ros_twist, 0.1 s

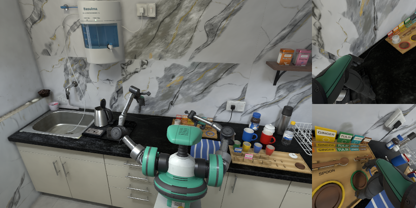R 662 -116 39, 2 -2 -100, 63 -78 2, 72, tips 15 3 124, 24 90 125, 6 90 125, -10 40 63, -21 39 57. L 491 365 307, 0 0 -100, -100 0 0, 96, tips 15 12 123, 21 -106 124, 4 -106 125, -13 -107 122, -28 -104 102. Base. Camera -796 -23 1010, 88 18 -45, 20 -98 -1

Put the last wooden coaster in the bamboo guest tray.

right_twist: {linear: {x: -0.012, y: -0.045, z: 0.173}, angular: {x: 0.00, y: 0.00, z: 0.00}}
right_gripper: {position: 0.072}
right_thumb: {thumb_x: 0.000, thumb_y: 0.000, thumb_z: 0.000}
right_index: {index_x: 0.000, index_y: 0.000, index_z: 0.000}
right_middle: {middle_x: 0.000, middle_y: 0.000, middle_z: 0.000}
right_ring: {ring_x: 0.000, ring_y: -0.001, ring_z: 0.013}
right_little: {little_x: 0.000, little_y: 0.000, little_z: 0.000}
left_twist: {linear: {x: 0.000, y: 0.000, z: 0.000}, angular: {x: 0.00, y: 0.00, z: 0.00}}
left_gripper: {position: 0.096}
left_thumb: {thumb_x: 0.000, thumb_y: 0.000, thumb_z: 0.000}
left_index: {index_x: 0.000, index_y: 0.000, index_z: 0.000}
left_middle: {middle_x: 0.000, middle_y: 0.000, middle_z: 0.000}
left_ring: {ring_x: 0.000, ring_y: 0.000, ring_z: 0.000}
left_little: {little_x: 0.000, little_y: 0.000, little_z: 0.000}
cmd_vel: {linear: {x: 0.000, y: 0.000}, angular: {z: 0.00}}
